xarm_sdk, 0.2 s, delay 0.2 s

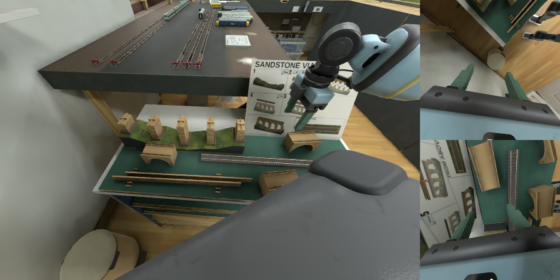R 390 -440 165, 1 1 -100, -92 40 0, 73. L 589 267 322, 1 1 -100, -100 1 -1, 70. Base. Head -26 50. Camera 188 -33 474, 58 -28 -77, -43 -90 0
right.set_servo_cartesian([390.2, -440.0, 165.1, -179.7, 0.6, -113.6])
right.set_gripper_position(563)
left.set_servo_cartesian([588.6, 266.5, 321.8, -179.6, 0.7, -90.6])
left.set_gripper_position(538)
base.move(0.0, 0.0, 0.0)
head.move(-25.6, 50.0)

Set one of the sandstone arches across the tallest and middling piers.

right.set_servo_cartesian([352.9, -508.3, 125.9, -179.8, 0.6, -112.8])
left.set_servo_cartesian([588.8, 266.3, 322.1, -179.6, 0.7, -90.6])
base.move(0.0, -0.1, 0.0)
head.move(-25.5, 50.0)
